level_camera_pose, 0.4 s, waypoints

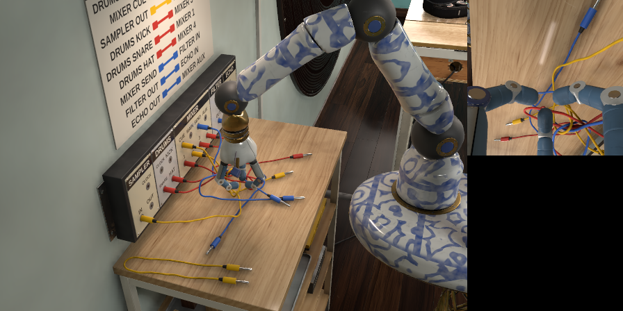R -17 769 1011, 5 100 7, -83 1 55, 19, tips 0 -17 132, 15 9 132, -15 9 132. Base. Camera 896, -3 56 83, 100 5 0
R496692503505600507417501555019t500500500i500500500m500500500 B500500500

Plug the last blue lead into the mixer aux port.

R509695518503600500482500598019t500499500m499500500
